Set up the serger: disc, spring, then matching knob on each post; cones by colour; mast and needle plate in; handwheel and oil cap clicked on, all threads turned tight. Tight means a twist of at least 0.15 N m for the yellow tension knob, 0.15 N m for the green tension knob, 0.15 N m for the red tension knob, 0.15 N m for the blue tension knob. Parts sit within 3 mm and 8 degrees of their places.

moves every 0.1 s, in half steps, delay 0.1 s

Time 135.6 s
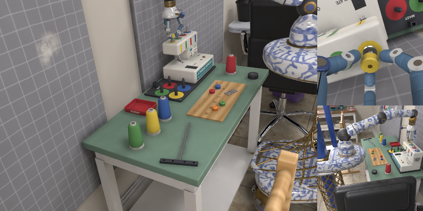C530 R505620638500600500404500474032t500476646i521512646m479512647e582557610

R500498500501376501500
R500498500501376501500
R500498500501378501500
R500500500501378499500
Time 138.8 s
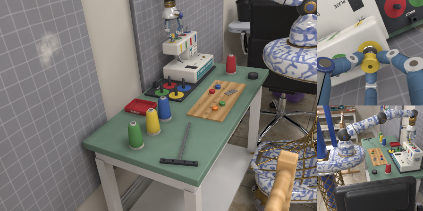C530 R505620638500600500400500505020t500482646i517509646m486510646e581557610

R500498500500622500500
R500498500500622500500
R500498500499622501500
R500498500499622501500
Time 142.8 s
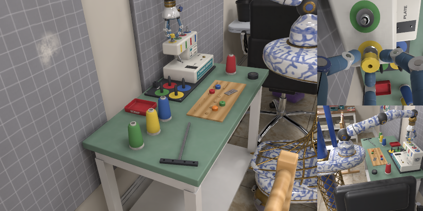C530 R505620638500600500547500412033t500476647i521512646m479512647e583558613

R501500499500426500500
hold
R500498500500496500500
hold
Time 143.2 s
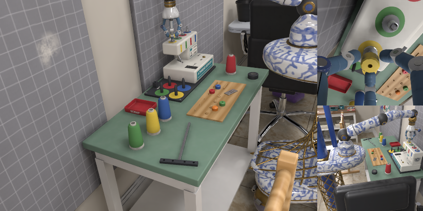C530 R505620638500600500586500449033t500476647i521512646m479512647e583558614

hold
R500500500500502500500t500503500i499499501m502499500
R500500500500506500500t500506500i497498501m504498500
R500500500500516500500i496498500
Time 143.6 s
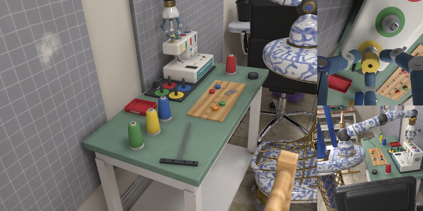C530 R505620638500600500586500449032t500477647i521512646m479512647e583559614

R500500500500530500500t500506500i495497500m504497500
R500498500500564500500t500501500i495497500m504497500
R500500500500600500500t500505498i495497498m505497498
R501500499500618500500t500514493i484491490m515491491
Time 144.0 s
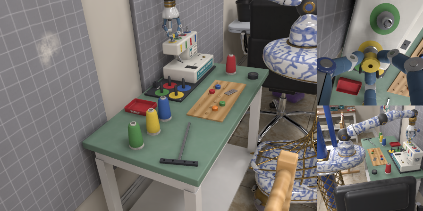C530 R505620638500600500571500429024t500481648i518510648m483510647e583559614

R503500500499622499500t500522488i474486482m524485483
R501498501499622499500t500525486i471485480m527484481
R501498499500622500500i472485481
R501498499500622500500t500523487
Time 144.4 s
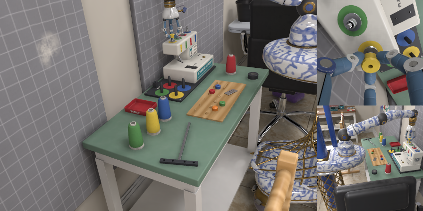C530 R505620638500600500492500400020t500483646i516509646m484509646e582559612

R501498499499622501500
R501498499499622501500
R501498499499622501500
R500498497499622499500
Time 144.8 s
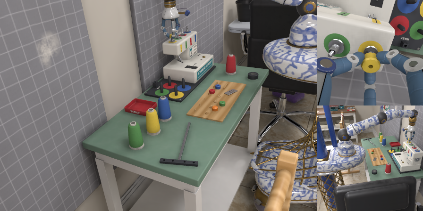C530 R505620638500600500418500443020t500483646i516510646m484509646e582557611

R499498499499622499500
R499498499500622500500
R499498499499622501500
R499498499499622501500
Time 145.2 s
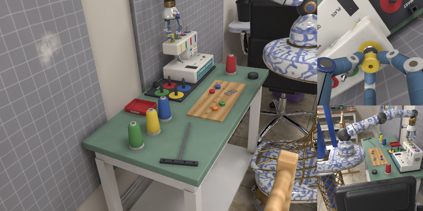C530 R505620638500600500404500527020t500483646i516509646m484509646e581557609

R499498499500622500500
R499498499500622500500i473483481
R499498501500622500500e503500500
R499498501499622501500
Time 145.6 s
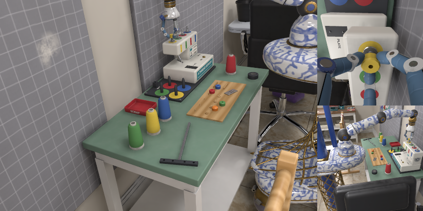C530 R505620638500600500460500592020t500483646i516509646m484509646e581557608

R499498501499614501500
R499498501500572500500
R499498501501528501500
hold
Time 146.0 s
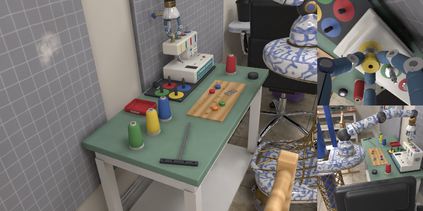C530 R505620638500600499532500595020t500483646i516509646m484509646e581557608

R499498501500500500500
hold
hold
R500500500500500500500
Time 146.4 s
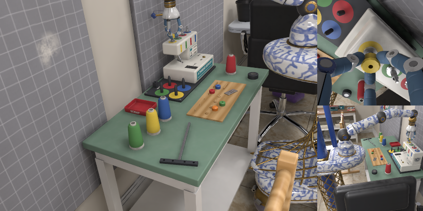C530 R505620638500600500535500594020t500483646i516509646m484509646e581557608

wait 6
Rm527486482
Rt500521488i474484482m526487483
Rt500511495i487492493m513493493
R499498501500502500500t500499500i499500500m500499500
R499498501501498501500i501500500m499500500
R499498501501488501500t500499500i501501500m499500500
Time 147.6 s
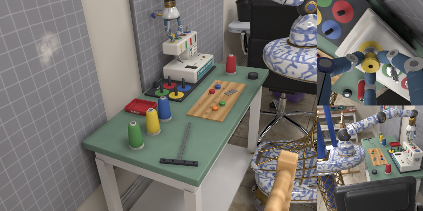C530 R505620638500600500535500594023t500481647i517510647m483510646e580557608

R500498500500456500500t500499500i502501500m499501500
R499500501500414500500t500497499i503501499m498501499
R501500501500386500500m498502499
R501500499500378500500m499501500
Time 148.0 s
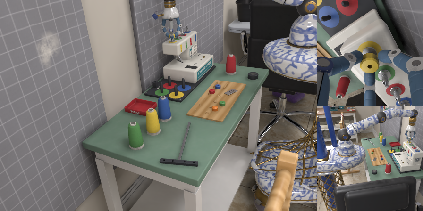C530 R505620638500600500493500600028t500478646i520511646m481511646e581557608

R501500499500376500500t500499500
R500500500500376500500t500499501i500501501
R501500501501376501500t500498501m499500501
R500500500501376501500m499501500
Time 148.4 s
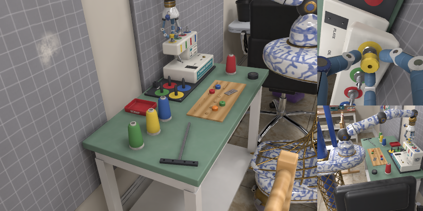C530 R505620638500600500418500557031t500477646i521512646m480512646e581557610

R501498499501376499500
R500498500501376499500
R500500500500376500500
R500500500500376500500
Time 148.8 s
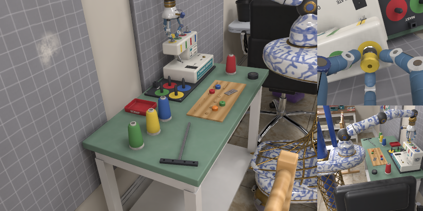C530 R505620638500600500404500471033t500476647i521512647m479512646e582557611

R500500500501376501500
R500500500501378501500
R500498500500378500500
R500500500501376499500
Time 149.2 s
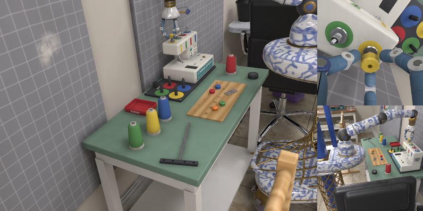C530 R505620638500600500462500408033t500476647i521512647m479512646e582557612

R500500500501376501500
R501498499501376501500
R501498499500376500500
R500500500500376500500
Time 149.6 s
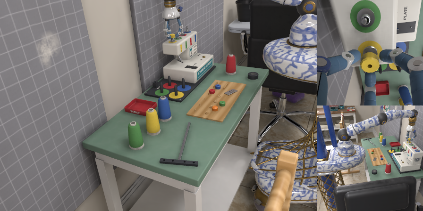C530 R505620638500600500549500413033t500476647i521512647m479512646e583558613

R501500501500408500500
R500500500501456501500
hold
R500500500
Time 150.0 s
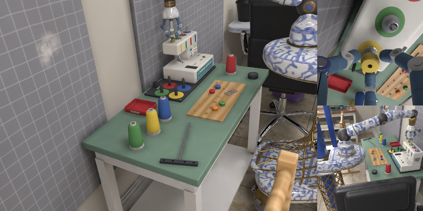C530 R505620638500600500586500450033t500476647i521512647m479512646e583558614

Rt500501500i499499500
Rt500505500i495497500m504498500
R500498500500502500500
R500500500500510500500t500505500i495497500m504498500
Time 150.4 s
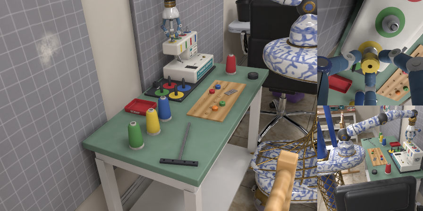C530 R505620638500600500586500449028t500478647i518511647m480512646e583558614

R500500500500522500500t500501500i498498500m504497500
R501500499500550500500i499500499m504497500
R500500500499588499500t500507497i491496496m506496497
R500500500499614499500t500517492i480490489m516490490
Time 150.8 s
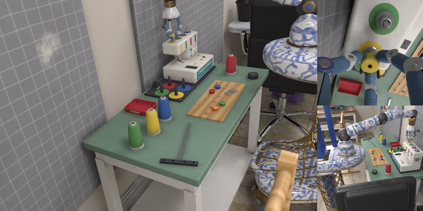C530 R505620638500600500570500428024t500479647i518509647m484510647e583558614

R500500500500622500500t500524487i471485481m525485482e500498500
R501498499500622500500t500524487i470484479m526483481
R500498500500622500500i470485480
R499498499500622500500i471486480
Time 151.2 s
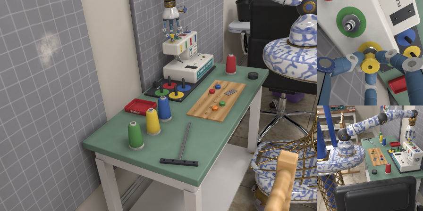C530 R505620638500600500490500401020t500482646i516507646m485510646e583558613

R500498500499622501500
R500498500499622501500
R500498500500622500500
R500498500499622499500
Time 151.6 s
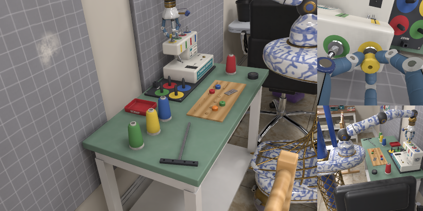C530 R505620638500600500411500454020t500482646i516508646m485510646e582557611

R500498500499622501500
R500498500500622500500t500522488i470487480m525482481
R500498500500622500500
R499498501500622500500
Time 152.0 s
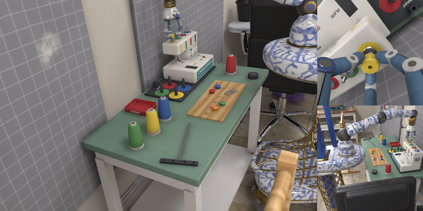C530 R505621638500600500404500529020t500482646i516508646m485510646e582557610

R501498501499622501500
R501498501499622501500
R501498501500622500500
R501498501500622500500
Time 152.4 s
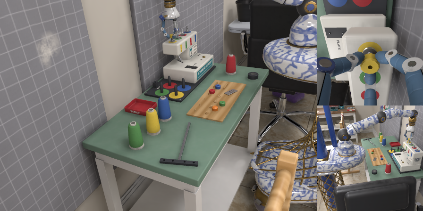C530 R505621638500600500462500592020t500482646i516508646m484510646e581556608

R501498501500620500500
R501498501500590500500
R501498501500544500500
hold
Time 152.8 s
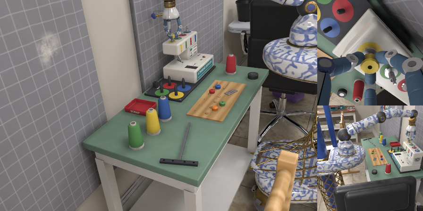C530 R505621638500600500532500595020t500482646i516508646m484510646e580557607

Ri470488480
R501498499500500500500t500521488i472487481m524483482
Rt500511495i485494493m513491493
R503498500500502500500t500499500i500499500m501500500
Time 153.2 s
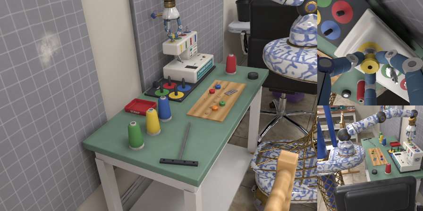C530 R505621638500600500535500594020t500482646i516508646m484510646e580556607

R501498501500498500500t500499500i501500500m499500500
R500498500500488500500t500499500i501501500m499501500
R500500500500456500500t500499499i501501499m498501499
R501500499500414500500t500498499i502502499m498502499
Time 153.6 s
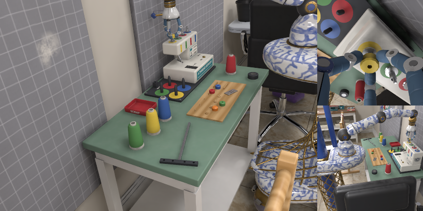C530 R505620638500600500529500596025t500479647i518509647m482511646e580557607

R501500501500386500500t500497500m497502500
R500498500500378500500t500498500m498501500
R500500500500376500500i502501500m499500500e505504514
R501500499500376500500
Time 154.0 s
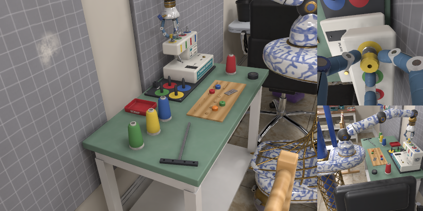C530 R505620638500600500451500587030t500476646i520510646m480512646e581557608

R501500501500376500500i501501500
R500500500500376500500m499500501
R500500500501376501500t500499501
R501500499501376501500
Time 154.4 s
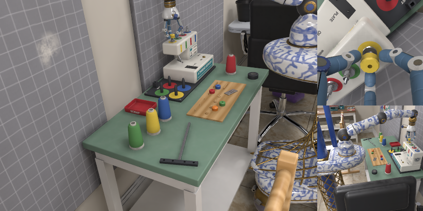C530 R505620638500600500401500516032t500476646i521511646m479512646e581557610

R501498499501376499500
R500498500501376499500i500501501
R500500500500376500500
R500500500501376501500
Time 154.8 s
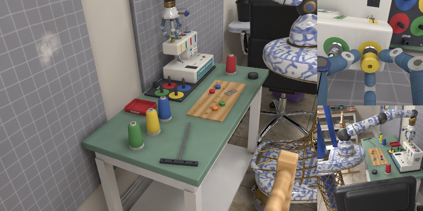C530 R505620638500600500426500433033t500475647i521512647m479512647e582558611

R500500500501378501500
R500500500500378500500
R500498500500376500500
R500498500501376501500
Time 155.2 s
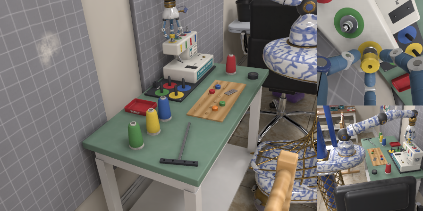C530 R505620638500600500506500400033t500475647i521512647m479512647e582558613

R501500499501376501500
R500500500503376500500
R500500500501408499500
R500500500500456500500
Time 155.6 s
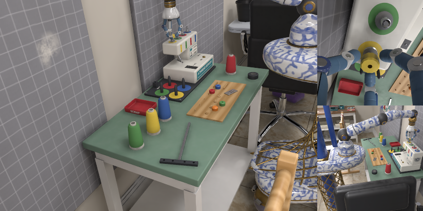C530 R505620638500600500581500441033t500475647i521512647m479512647e583558614

hold
hold
Rt500502500i499499500m501500500
R500500500500502500500t500506500i495497500m505497500
R500498500500506500500
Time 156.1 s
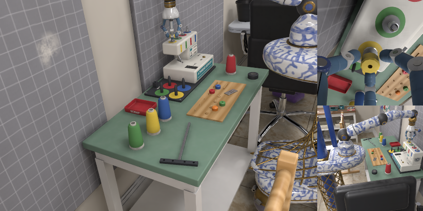C530 R505620638500600500586500449033t500476647i521512647m479512647e583559614

R500498500500514500500t500506500i495497500m505497500
R500500500500528500500t500502499i499499499m505497499
R501500499500564500500t500506497i492495496m507496497
R501500499500600500500t500515493i480489489m517489490
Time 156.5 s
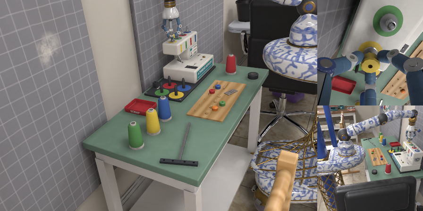C530 R505620638500600500580500440024t500481647i518510648m483510647e583558614

R500500500499618499500t500522488i472485482m525485483
R500498500499622499500t500524486i471484480m527483480
R500498500500622500500
R500498500500622500500t500523487
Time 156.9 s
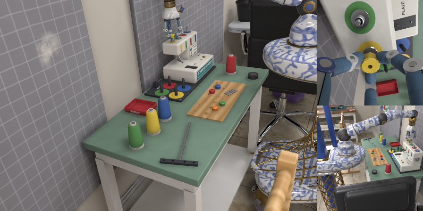C530 R505621638500600500514500401020t500482646i516509646m485510646e582558612

R500498500499622501500e501498501
R500498500499622501500
R501498499500622500500
R501498499499622499500
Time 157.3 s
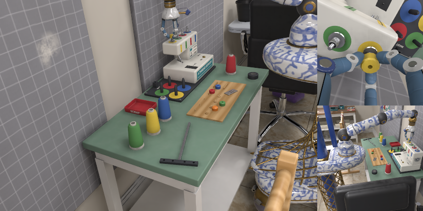C530 R505621638500600500433500426020t500482646i516509646m485510646e582557612

R500498500499622499500m525482481
R500498500500622500500
R500498500500622500500
R500498500499622501500
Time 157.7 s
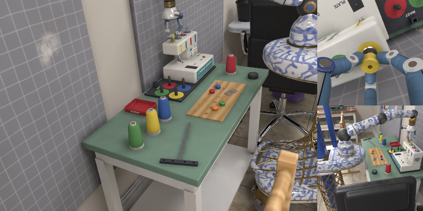C530 R505621638500600500400500505020t500482646i516509646m485510646e581558610

R500498500500622500500
R501498499500622500500
R500498500500622500500
R500498500499622501500
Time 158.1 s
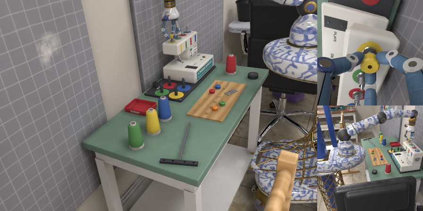C530 R505621638500600500440500580020t500482646i516509646m485510646e581557609

R500498500500622500500
R500498500500614500500m525481481
R500498500500574500500t500520490i475487484m520482485
R500498500500530500500t500522488i473486481m523480482
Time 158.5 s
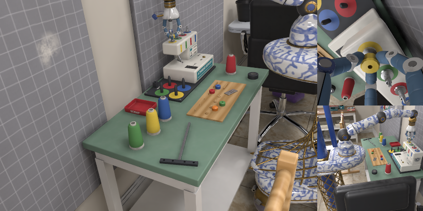C530 R505621638500600500522500598020t500482646i516509646m486510646e580557607

Rt500523487i471485480m523479481
hold
Rt500518491i477489486m519485487
R500498500500502500500t500506497i492496496m507494496
Rt500499500i501500500m499500500
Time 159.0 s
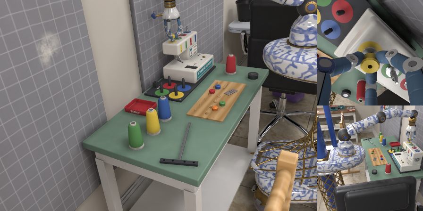C530 R505621638500600500534500594020t500482646i516508646m486511646e580557607

R500498500500496500500t500499500i501500500m499500500
R500498500500480500500t500498500i501501500m498500500
R500500500500444500500t500498500i501501500m498500500
R500500500500410500500t500496499i503502499m497501499
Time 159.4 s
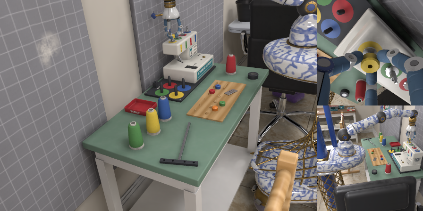C530 R505621638500600500529500596025t500480647i519509647m483512647e580557607

R500500500500394500500t500498500
R500500500501392501500m498501500
R500500500501390501500t500499500i501501500
R501498499500390500500t500499500m498500501
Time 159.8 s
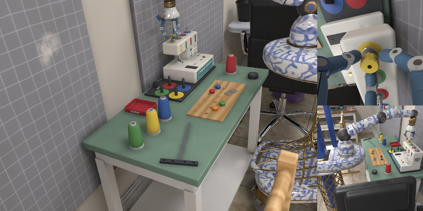C530 R505621638500600500461500592031t500477646i521511646m481513646e581557608

R500500500500390500500
R501500501500390500500m499499500
R500500500501390499500
R500498500501390499500
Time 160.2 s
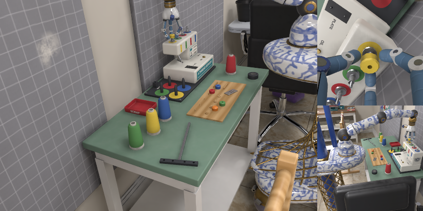C530 R505621638500600500407500536032t500476646i521512646m479513647e581557610

R501500499500390500500
R501500499500398500500e507500513
R500500500500434500500
R500500500500474500500
